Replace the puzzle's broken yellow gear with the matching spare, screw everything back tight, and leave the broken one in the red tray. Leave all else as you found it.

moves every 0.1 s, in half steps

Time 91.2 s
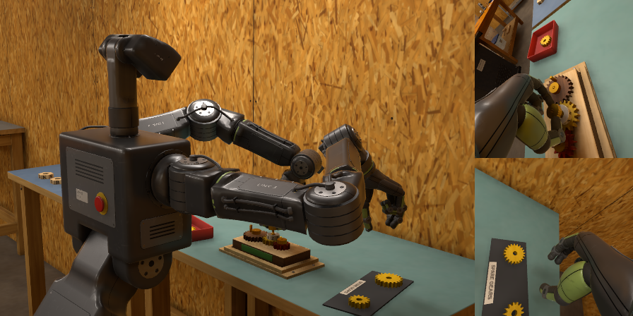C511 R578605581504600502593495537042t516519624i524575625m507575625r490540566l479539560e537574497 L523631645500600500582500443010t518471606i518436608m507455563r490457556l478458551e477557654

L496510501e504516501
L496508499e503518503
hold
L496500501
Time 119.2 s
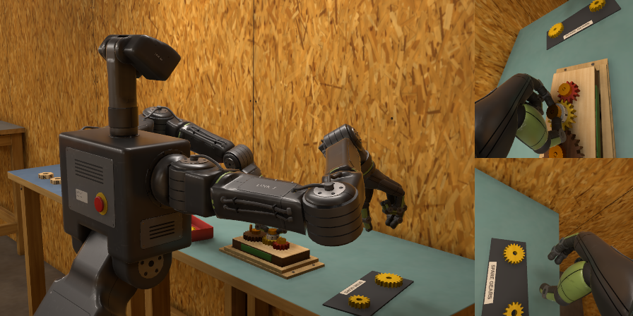C511 R578605580504600502593495537042t516519624i524575625m507575625r490540566l479539560e537574496 L524634646499600500408499539010t518471607i518436609m506455563r490457556l478458551e441567699

L499498502499564498500
L499498502499564498500
L499498502500570500500
L499498502500574500500
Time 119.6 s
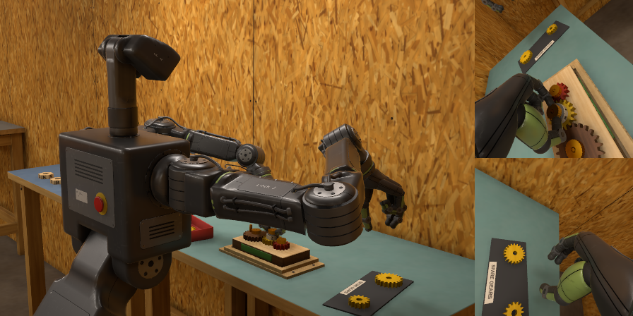C511 R578605580504600502593495537042t516519624i524575625m507575625r490540566l479539560e537574496 L524634646500600501440499580010t518471607i517436609m506455563r490457556l478458551e442575699

L498500501500580500500
L500500500500596500500
L500500500498608501500
L498500501498614501500e592506418
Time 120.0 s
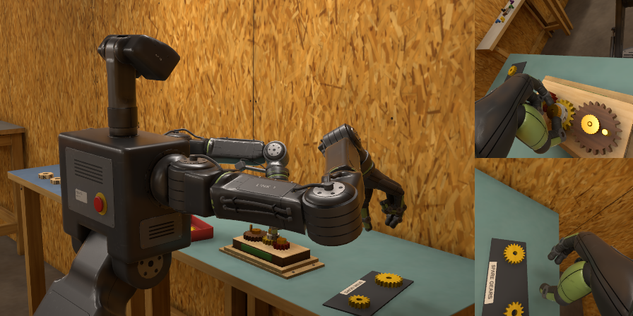C511 R578605580504600502593495537042t516519624i524575625m507575625r490540566l479539560e537574496 L524634646500600500509500600010t518471606i517436609m506455563r490457556l478458551e455583690

L498500499500616500500
L498500499502616499500
L496500499502610499500e571482402
L496500501501588502500
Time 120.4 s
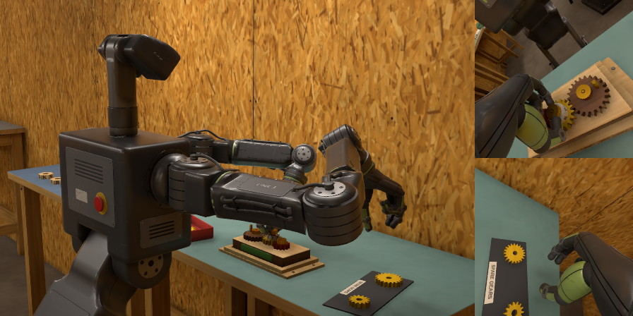C511 R578605580504600502593495537042t516519624i524575625m507575625r490540566l479539560e537574496 L524634645500600499580500560010t518471606i517436608m506455563r490457556l478458551e472581671

L498500501501562502500
L498500501502532499500
hold
Lt498494497i502510495l500500499
